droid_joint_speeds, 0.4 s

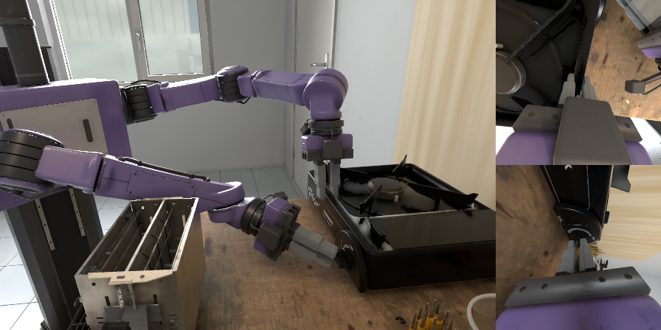R joints 90 -22 52 40 15 51 -5, 726 162 42, 95 16 -26, 22 21 95, 10. L joints 104 43 75 64 78 94 126, 652 310 78, 15 -15 -98, -71 -71 0, 17. Torso joints 566. Camera 899 -234 369, -61 71 -36, 77 64 -4

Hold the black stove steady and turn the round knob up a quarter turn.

[-0.01, 0.00, -0.01, 0.00, -0.03, 0.01, 0.03, 0.72, -0.01, -0.01, 0.00, -0.01, 0.00, -0.01, -0.01, 0.62, 0.000]
